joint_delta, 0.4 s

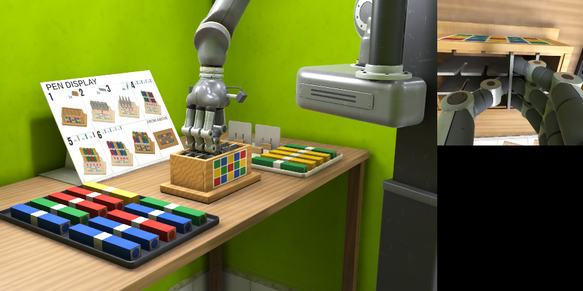R joints 7 40 33 123 -45 30 -66, 458 184 110, -3 8 -100, -36 93 9, 0, tips 0 -12 176, 30 10 178, 0 10 178, -30 10 178. Torso joints 836. Base. Camera -644 863 433, 82 -53 -24, -54 -84 0

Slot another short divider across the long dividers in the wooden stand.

R499499500501500499501506t500496500i500504500m500504500r500504500 B500500500
